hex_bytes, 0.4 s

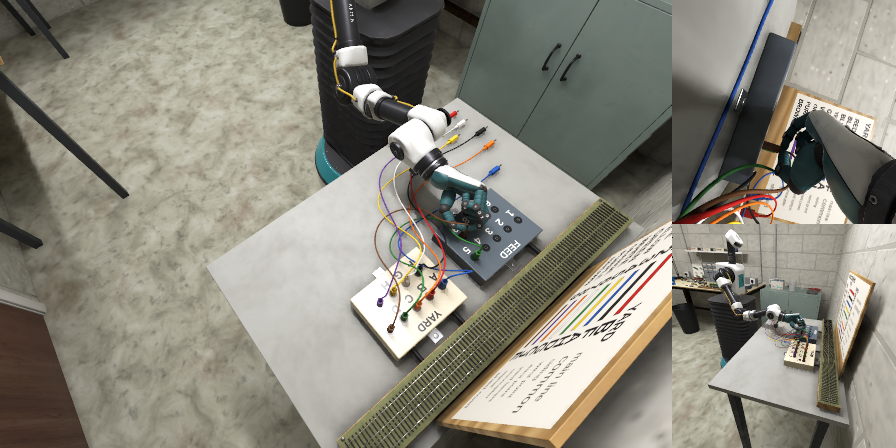R 233 624 309, 1 33 -94, 99 -11 -3, 0, tips 18 38 107, 21 54 108, 7 45 63, -10 43 56, -22 42 51. Base. Camera 694, -4 88 47, 100 5 0

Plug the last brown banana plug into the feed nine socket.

7CD80878280C848824EE97FA76B8367EE8AB8287F87F386B8017E38638067F083C800800800
